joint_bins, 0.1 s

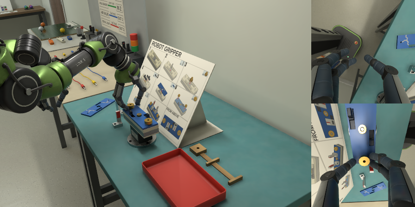R joints -42 15 81 -22 -63 -144, 507 110 117, 0 -1 -100, -98 -18 1, 32, tips 0 -25 146, 12 23 147, -12 24 146. L joints -19 -38 130 -32 -72 -134, 253 229 122, -12 10 -99, 90 44 -6, 25, tips 0 11 146, 12 -40 147, -12 -23 147. Torso joints 750. Base. Camera 290 -821 584, 28 85 -45, 93 -35 -7

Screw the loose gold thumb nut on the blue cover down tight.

128 128 128 128 128 128 65 128 128 128 128 128 128 128 128 128 128 128 128 128 128 128 51 128 128 128 128 128 128 128 128 128 128 128 128 128
